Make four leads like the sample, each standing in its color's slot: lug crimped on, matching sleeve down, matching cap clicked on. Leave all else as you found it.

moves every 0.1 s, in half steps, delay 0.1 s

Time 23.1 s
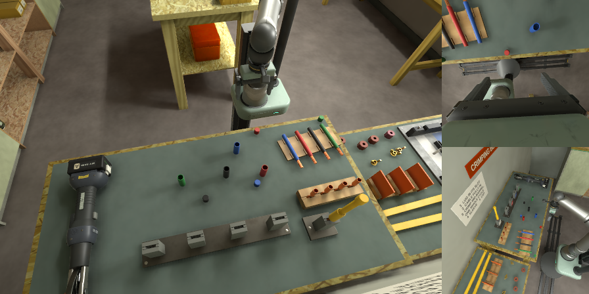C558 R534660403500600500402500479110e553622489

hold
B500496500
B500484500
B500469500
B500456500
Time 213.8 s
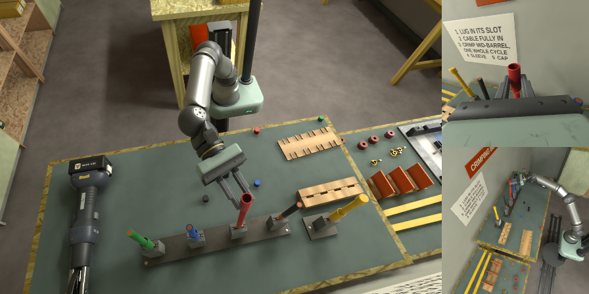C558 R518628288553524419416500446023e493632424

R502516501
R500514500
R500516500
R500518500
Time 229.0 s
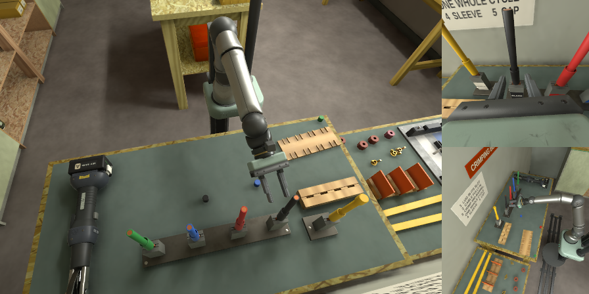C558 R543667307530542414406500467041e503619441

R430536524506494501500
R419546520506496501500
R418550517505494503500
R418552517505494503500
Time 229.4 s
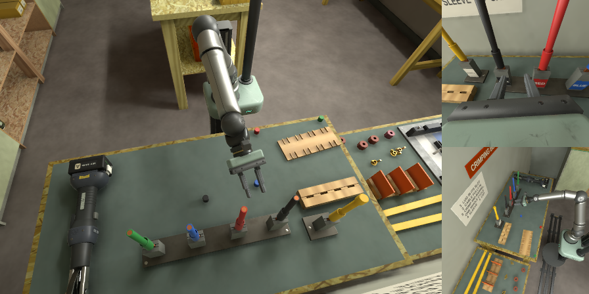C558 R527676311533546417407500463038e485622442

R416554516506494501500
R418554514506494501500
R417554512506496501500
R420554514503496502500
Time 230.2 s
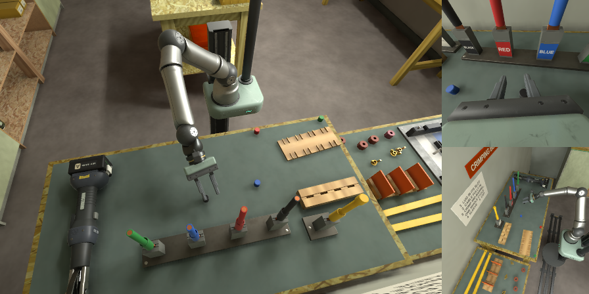C558 R493698317537552423410500456038e455637445

R480514502502500501500
hold
hold
hold
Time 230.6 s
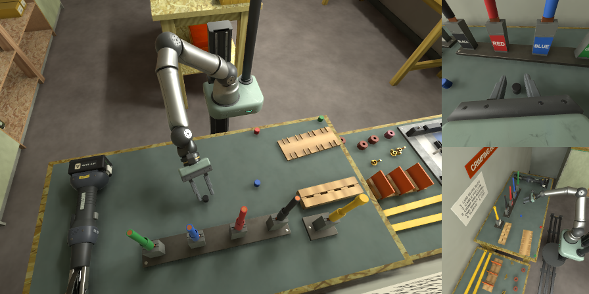C558 R491700317537553424410500456038e453638446

hold
R500514500
R499528502
R500534500
R500530500
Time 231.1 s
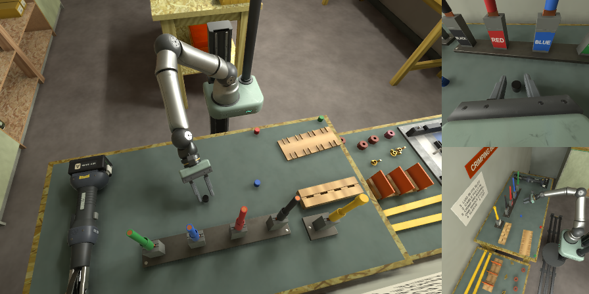C558 R491706317537553424410500456038e452640444

R500522500
R499512502
R500506500
R500502500
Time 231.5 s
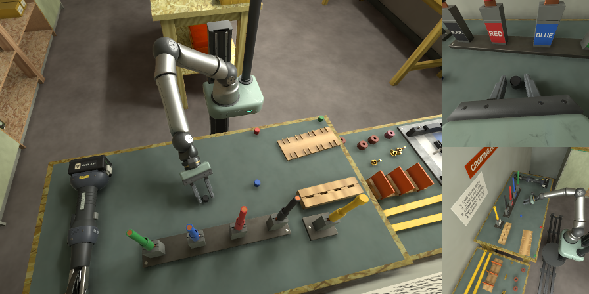C558 R491708317537553424410500456038e450642443

hold
R500500500500500500494
R500500500
R500500500500500500494
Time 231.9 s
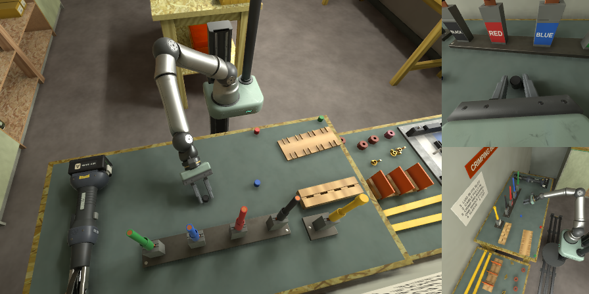C558 R491708317537553424410500456026e450642443

hold
R500500500500500500494
hold
R500500500500500500494
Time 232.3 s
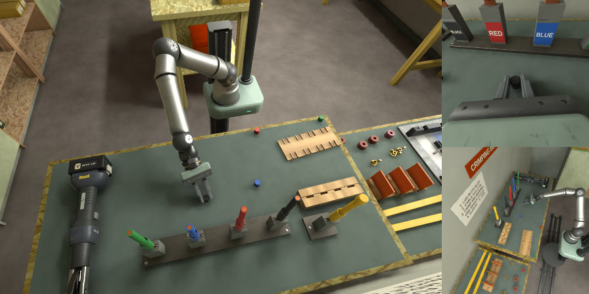C558 R491708317537553424410500456022e450642443

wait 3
R503474499
R509446496
R524426491500502500500
R540414484500506500500
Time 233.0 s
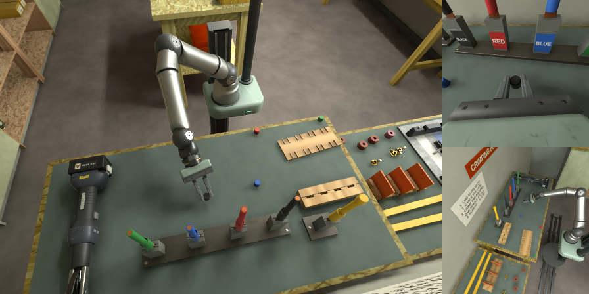C558 R494696316536553423409500457022e456636445

R549410480500508500500
R554408478500506500500
R554410476500506500500
R554410476498508499500
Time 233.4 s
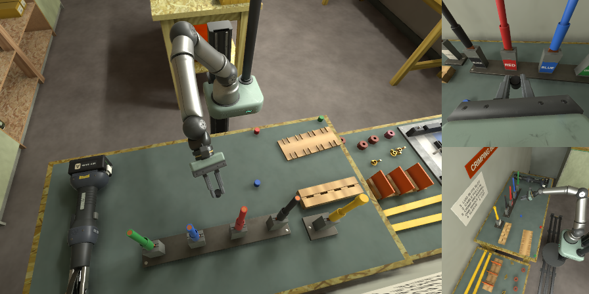C558 R506675311532553422407500462022e474625445

R555410477498508499500
R555410477500508500500
R555412477500508500500
R555412477500508500500
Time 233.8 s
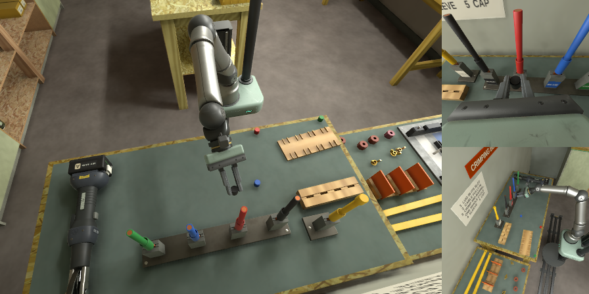C558 R519655306527553420405500468022e490620443

R555412477498508499500
R558414476498508499500
R562416474500508500500
R567424472500508500500
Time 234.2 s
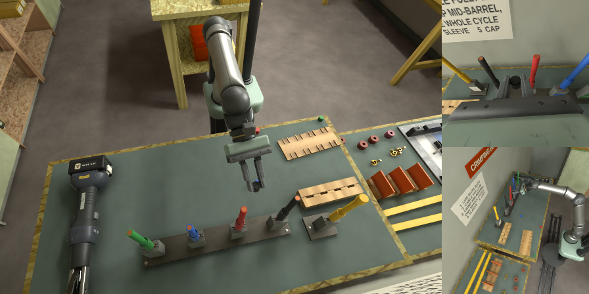C558 R532636300523553418404501474022e502621437

R574444469500508500500
R576464468499508502500
R565490473499506502500
R545504482
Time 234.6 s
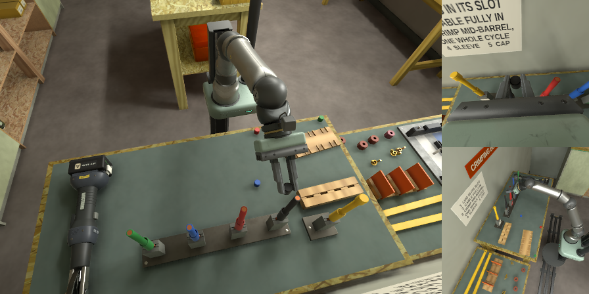C558 R547630295518553417402500478022e514628426

R521504492500502500500
R506502497
hold
hold
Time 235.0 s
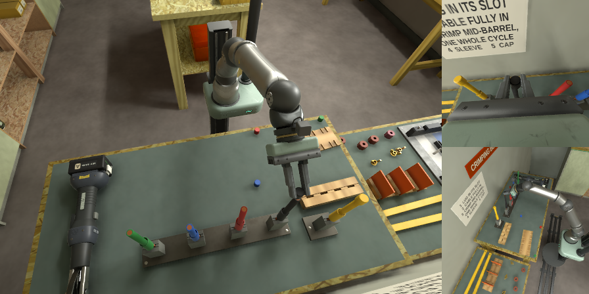C558 R549630294517553417402500479022e517629425

R500500500
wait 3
R506502497
R514504496
R511508497
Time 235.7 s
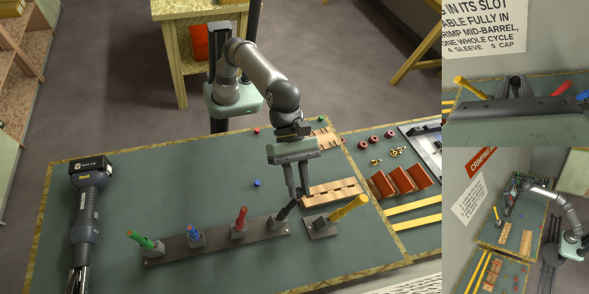C558 R550631293518553417402500479022e517630424

R503512499
R500514500
R500516500
R500518500
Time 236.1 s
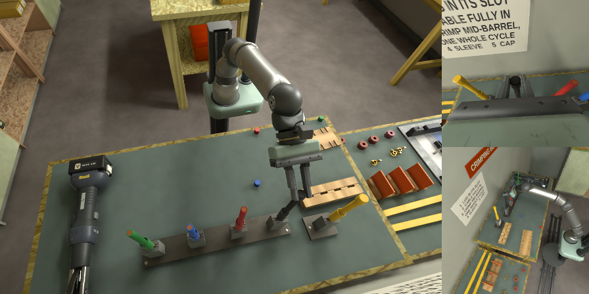C558 R551634293518553417402500479022e517629425

R499516502
R500510500
hold
hold
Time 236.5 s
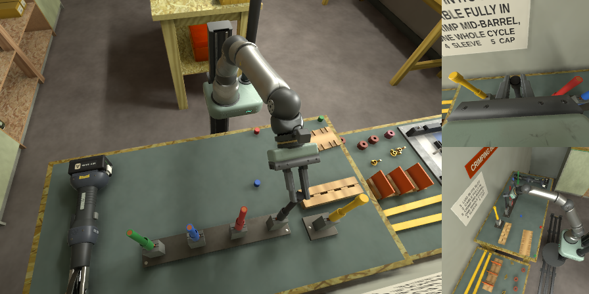C558 R551636293518553417402500479022e517628426

hold
R497508501
R497518501
R497518501
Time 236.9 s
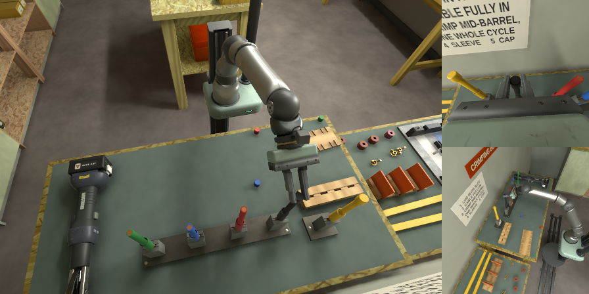C558 R551638293518553417402500479022e516628426

R497516501
R498516499
R499522497
R502522497
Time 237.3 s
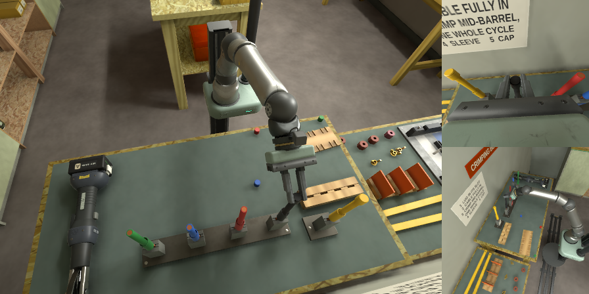C558 R551639294518552416402500479022e516627428

hold
R501514494
R501506494
R500498496
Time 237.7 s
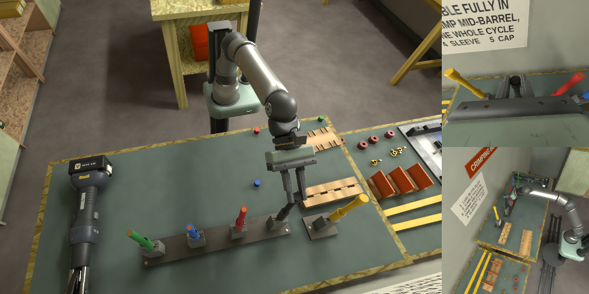C558 R551639293518553417402500479022e516627427

R501490498
R501486498
hold
R500496500
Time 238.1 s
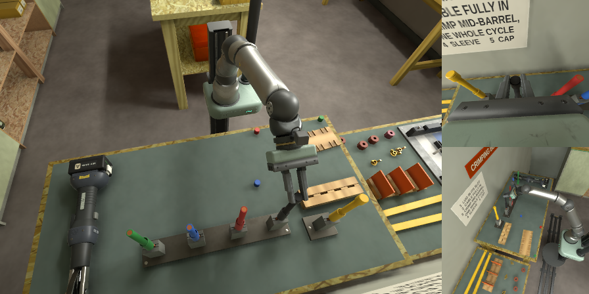C558 R551638293518553417402500479022e516628426

hold
hold
hold
R500508500
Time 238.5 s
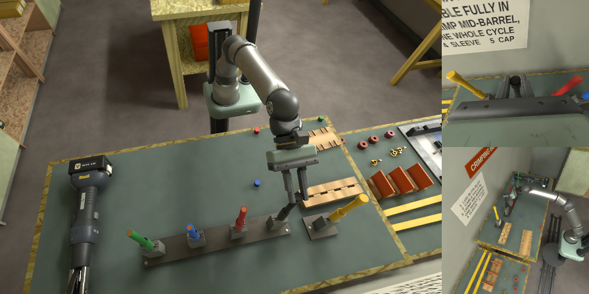C558 R551638293518553417402500479022e516628426

R499516502
hold
R500502500500500500517
R501502498
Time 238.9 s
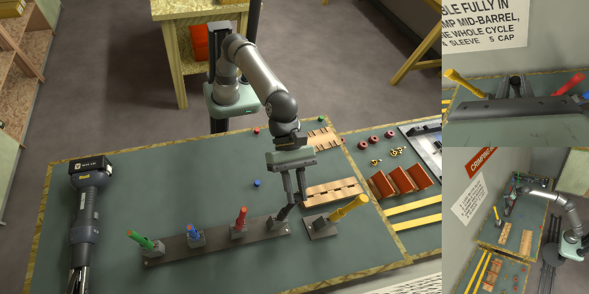C558 R551639293518553417402500479038e516627427

hold
hold
R500498504
R495488520
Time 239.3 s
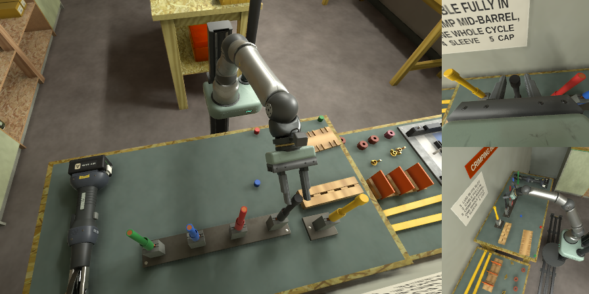C558 R551639294518553417402500479039e516627427

R493476540
R500480563
R511496576
R523518583
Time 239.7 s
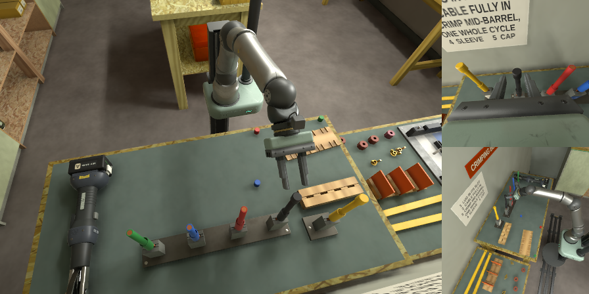C558 R551636308518553417402500479039e514619441

R536536586
R546546585
R545548582
R547552578
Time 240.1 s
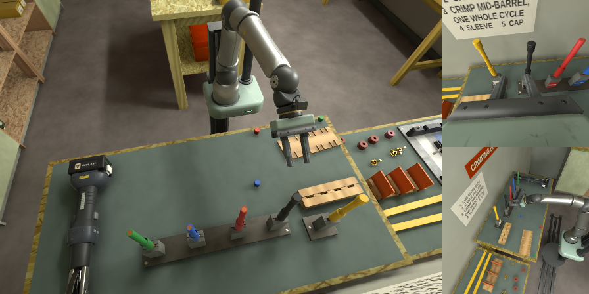C558 R560645325518553417402500479039e516612458

R550554578
R550554578
R549552579
R549552579
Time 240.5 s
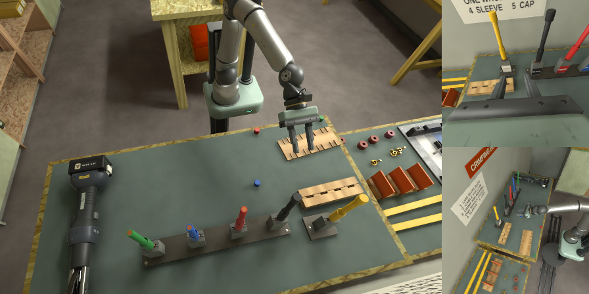C558 R571657343518553417402500479039e517609470

R550552578
R548552577
R550552578
R550552578
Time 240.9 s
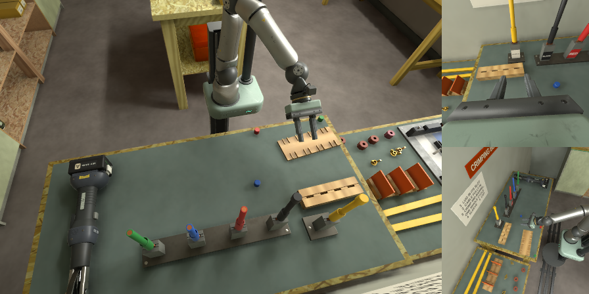C558 R583670363518553417402500479039e517609476

R548554577
R546552576
R545546570
R535538555
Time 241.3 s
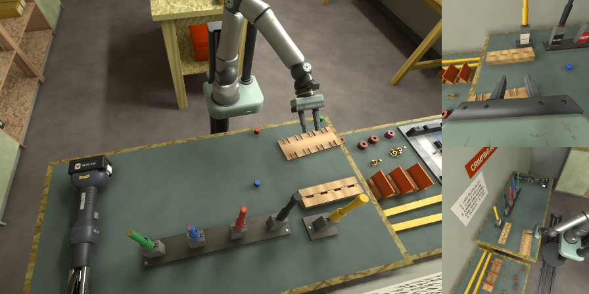C558 R592680377518553417402500479039e519609477

R523526536
R510514518
R504504505
hold
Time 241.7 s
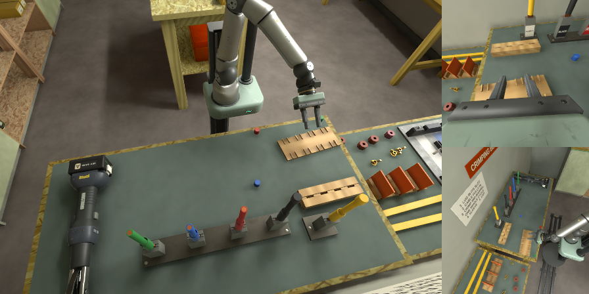C558 R595684383518553417402500479039e520609477

hold
B500496500
B500488500
B500476500
B500464500
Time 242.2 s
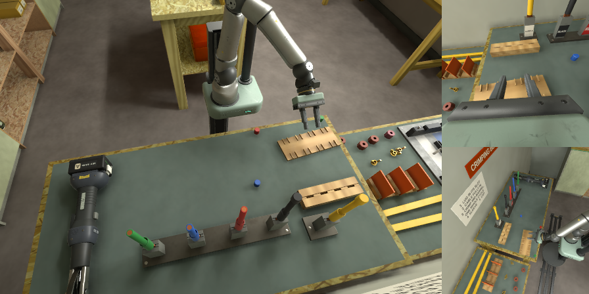C558 R592683382518553417402500479039e515609476

B500454500
B500447500
B500441500
B500438500
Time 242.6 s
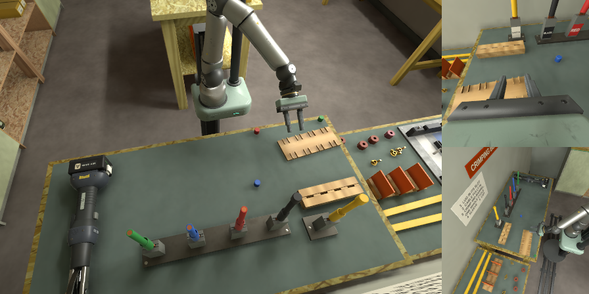C558 R571683377518553417402500479039e492609471

B500438500
B500441500
B500446500
B500453500
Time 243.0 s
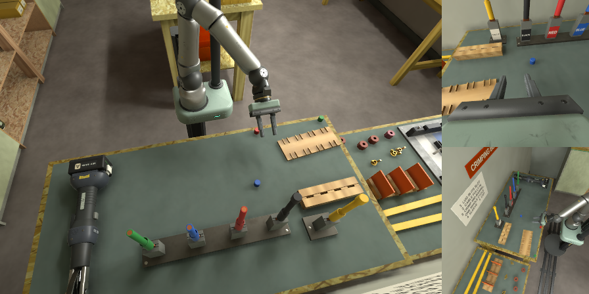C558 R541683371518553417402500479039e466609465

B500462500
B500472500
B500484500
hold
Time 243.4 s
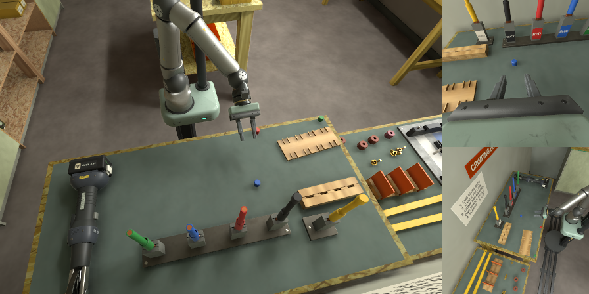C558 R528683368518553417402500479039e453609462

hold
hold
hold
hold
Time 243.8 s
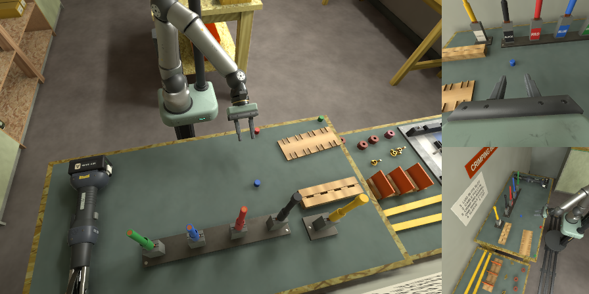C558 R528683368518553417402500479039e453609462

hold
R511512520
R524526542
R538538562
